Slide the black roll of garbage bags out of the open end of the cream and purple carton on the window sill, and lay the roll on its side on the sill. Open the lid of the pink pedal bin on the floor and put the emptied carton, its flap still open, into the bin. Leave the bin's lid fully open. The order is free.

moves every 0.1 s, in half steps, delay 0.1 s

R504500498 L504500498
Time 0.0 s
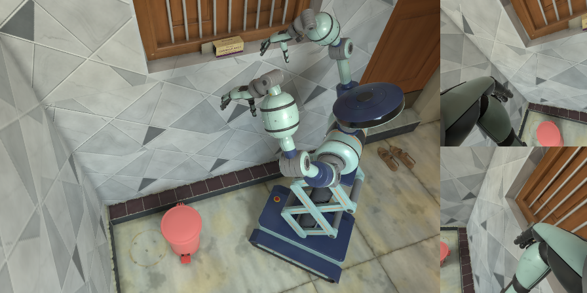C552 R563712539501600500410501545096t515488623i521606624m504606625r487607622e645714558 L521713460500600499590499456096t515512623i521394624m504394625r487393622e574728406

R504496498 L504496498
R504488498e477496498 L504488500e487488519
R504474500e479482501 L504474500e486474518
R506462499e479470501 L504462500e486462518
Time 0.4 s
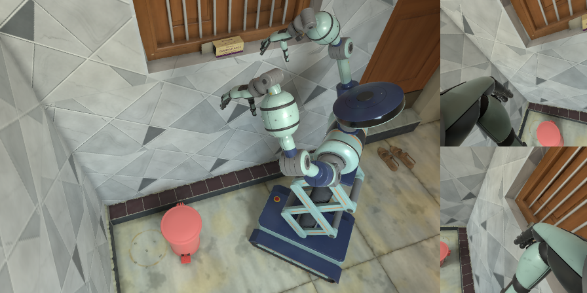C552 R563710539501600500410501544096t515488623i521606624m504606625r487607622e645713557 L521711460500600499590499456096t515512623i521394624m504394625r487393622e574727407

R506454499e473468495 L505454497e489456523
R505448497e470468488 L505446497e491452528
R503452496e470468488 L504450498e491454528
R503458496e474468492 L504458498e489458523
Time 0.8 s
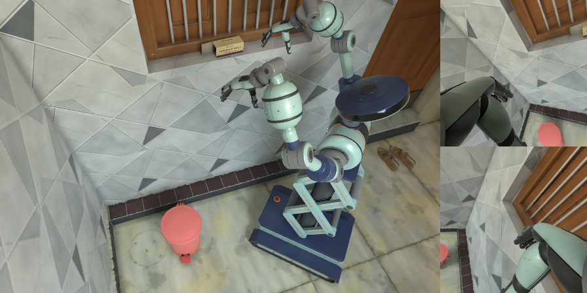C552 R563699539501600500411501545096t515488623i521606624m504606625r487607622e645704557 L521700460500600499590499456096t515512623i521394624m504394625r487393622e575717408

R504460498e476468496 L504460498e488462521
R504462498e476470500 L504462498e486462518
R504462500e476468500 L504462500e486462518
R504458500e474468497 L504458500e486460522
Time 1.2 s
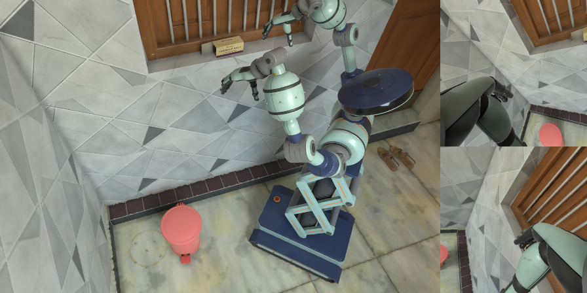C552 R563690539501600500410501545096t515488623i521606624m504606625r487607622e645695556 L521691460500600499590499456096t515512623i521394624m504394625r487393622e575708408

R504458498e474468497 L504458498e486460522
R504460498e472468498 L504458498e488460521
R504460498e475470499 L504460498e487460519
R505460497e474468497 L504460498e488460521
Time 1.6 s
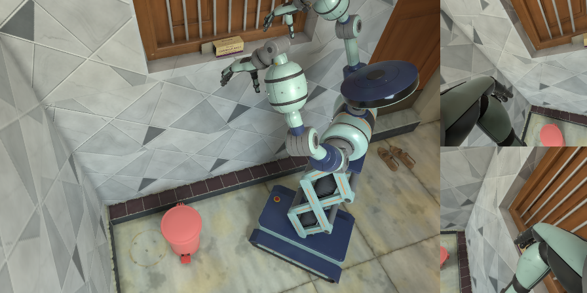C552 R563681539501600500410501545096t515488623i521606624m504606625r487607622e645685556 L521681460500600499590499456096t515512623i521394624m504394625r487393622e575699408

R505460497e475470499 L505460497e486462522
R504468498e476470505 L506466499e484466517
R504480498e479476512 L504478500e482474509
R504492500
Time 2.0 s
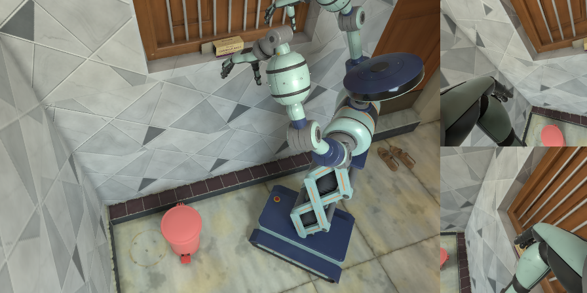C552 R563673539501600500410501545096t515488623i521606624m504606625r487607622e645676557 L521673460500600499590499456096t515512623i521394624m504394625r487393622e575690407

hold
hold
hold
hold
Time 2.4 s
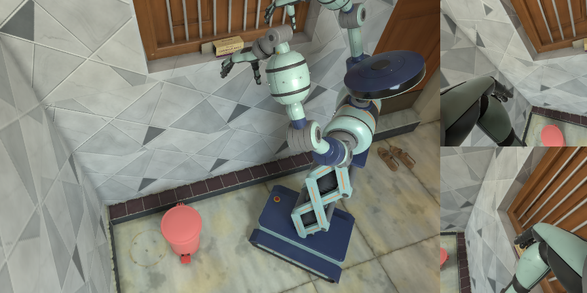C552 R563673540501600500410501545096t515488623i521606624m504606625r487607622e646674559 L521673460501600499590499456096t515512623i521394624m504394625r487393622e574689406

R499506507501504502500t500501500i500499500m500499500r500499500
R490518520502508504500t500504501i500496501m500495500r500495500
R476534538501512506500t500508501i500493501m500492500r500492500
R463546553501516506500t500508501i500493501m500495500r500495500
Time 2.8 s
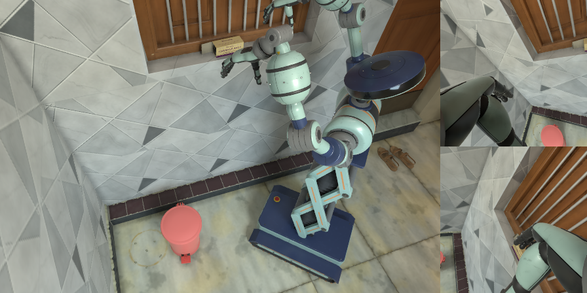C552 R561675542499600501412499548096t515491624i521603625m504603625r488603622e646675560 L521673459500600499590499456096t515512623i521394624m504394625r487393622e574689406

R457554563502518508500i500495500m500495500r500495500
R456556565502520508500t500504501i500498500m500498500
R455556564502520508500t500512501i500495501m500496500
R457554563503520510500t500499500i500501500m500499500e462528523
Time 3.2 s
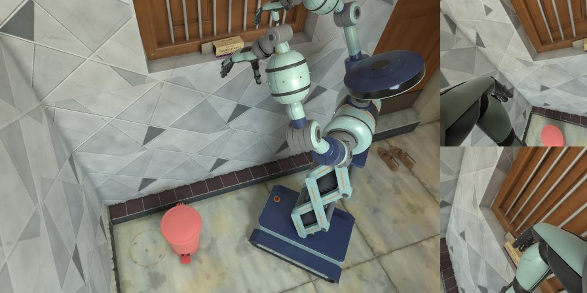C552 R550687557494600503421494560083t515499625i521596626m504597625r488597622e644678569 L521673460500600499590499456096t515512623i521394624m504394625r487393622e574689406

R457556563503522510500t500503500i500497500m500498500e462528518
R458556565503522510500t500494499i500502499m499500500
R455556564503520510500m500501500
R455556564503520510500m500501500
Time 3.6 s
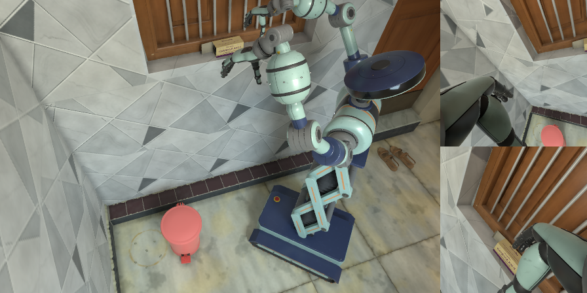C552 R539700572488599506432487572080t515500625i521595625m504596625r488597622e641682574 L521673460500600499590499456096t515512623i521394624m504394625r487393622e574689406

R455556564503520510500
R455556564503520510500
R457556563503520510500
R460556564503522510500
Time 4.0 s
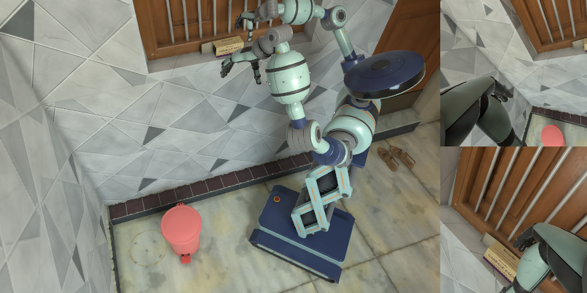C552 R528713586482598510445481582083t515498624i521596625m504596625r488597622e635688578 L521673460500600499590499456096t515512623i521394624m504394625r487393622e574689406

R458556565503522510500
R457556563503520510500
R460554559502520508500e420578499
R463548553503518507500e420584496
